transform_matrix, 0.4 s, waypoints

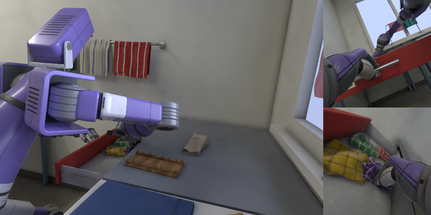R 518 -27 677, 13 -6 -99, 91 41 9, 0, tips 10 44 124, 17 50 125, 7 45 63, -10 43 56. L 404 178 697, 5 -79 -62, -26 58 -77, 0, tips 15 -45 123, 22 -55 125, 4 -51 123, -12 -48 120. Base. Camera -190 -773 1157, 76 62 -21, 64 -76 6
right matrix: -0.403 0.906 0.127 0.518 0.909 0.413 -0.057 -0.027 -0.104 0.092 -0.990 0.677; gripper: 0.000; thumb: 0.010 0.044 0.124; index: 0.017 0.050 0.125; middle: 0.007 0.045 0.063; ring: -0.010 0.043 0.056
left matrix: -0.963 -0.263 0.054 0.404 -0.204 0.585 -0.785 0.178 0.175 -0.767 -0.617 0.697; gripper: 0.000; thumb: 0.015 -0.045 0.123; index: 0.022 -0.055 0.125; middle: 0.004 -0.051 0.123; ring: -0.012 -0.048 0.120
base: 0.000 0.000 0.000

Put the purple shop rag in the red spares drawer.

right matrix: -0.405 0.907 0.116 0.503 0.908 0.414 -0.061 -0.034 -0.103 0.081 -0.991 0.675; thumb: 0.019 0.073 0.110; index: 0.023 0.021 0.110
left matrix: -0.964 -0.262 0.054 0.403 -0.203 0.586 -0.784 0.178 0.173 -0.767 -0.618 0.699; thumb: 0.017 -0.061 0.116; index: 0.020 -0.048 0.122; middle: 0.004 -0.049 0.123
